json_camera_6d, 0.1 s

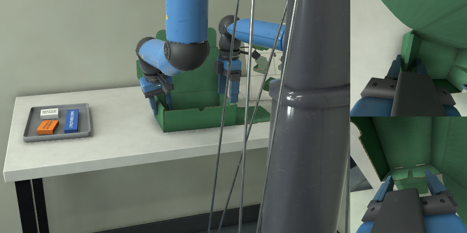R 176 -74 1431, 1 93 37, -28 -35 90, 87. L -43 -29 1405, 15 76 64, 94 -31 14, 40. Base. Camera 537, 0 -93 -36
{"right": {"position": [0.176, -0.074, 1.431], "rotation": [-0.961, 0.108, -0.254, -0.276, -0.351, 0.895], "gripper": 0.087}, "left": {"position": [-0.043, -0.029, 1.405], "rotation": [-0.303, -0.578, 0.758, 0.941, -0.307, 0.142], "gripper": 0.040}, "base": [0.000, 0.000, 0.000]}

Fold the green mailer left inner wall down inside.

{"right": {"position": [0.179, -0.057, 1.434], "rotation": [-0.962, 0.107, -0.252, -0.274, -0.355, 0.894], "gripper": 0.088}, "left": {"position": [-0.045, -0.021, 1.412], "rotation": [-0.275, -0.711, 0.647, 0.961, -0.207, 0.182], "gripper": 0.040}, "base": [0.000, 0.000, 0.000]}
